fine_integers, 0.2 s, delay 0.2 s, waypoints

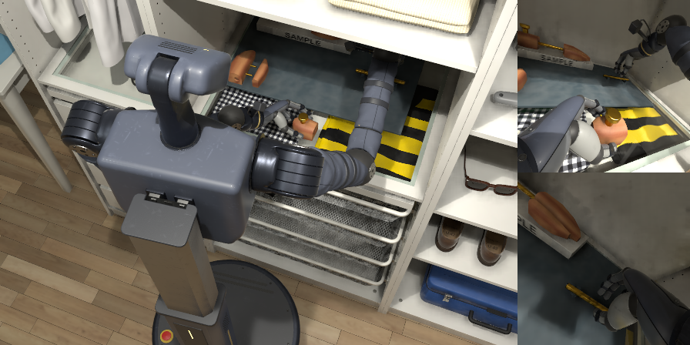R 654 -353 1005, 0 0 -100, 99 -11 0, 25, tips 15 27 124, 24 67 125, 6 67 126, -10 41 66, -21 39 60. L 427 -169 979, -10 -83 -56, -99 12 -1, 46, tips 16 -16 124, 24 -77 125, 7 -78 126, -10 -43 56, -22 -42 51. Base. Camera -547 -356 2424, 48 16 -86, 26 -97 -4
65411,-35285,100546,-23342,-20969,-20,2456,1523,2724,12429,2359,6695,12512,621,6665,12561,-972,4056,6590,-2135,3924,5974,42719,-16949,97882,15113,-17120,8170,4601,1553,-1611,12430,2406,-7651,12545,661,-7774,12552,-1009,-4326,5573,-2196,-4191,5093,0,0,0

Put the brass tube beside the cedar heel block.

65510,-35244,99928,-23343,-20969,-16,1795,1523,3224,12429,2359,6295,12512,621,6065,12561,-979,4072,6562,-2114,3926,5984,42718,-16918,97343,15163,-17088,8121,3116,1767,-5417,11238,2217,-5575,12059,603,-5799,11895,-1039,-4268,5578,-2140,-4147,5132,31,-9,0
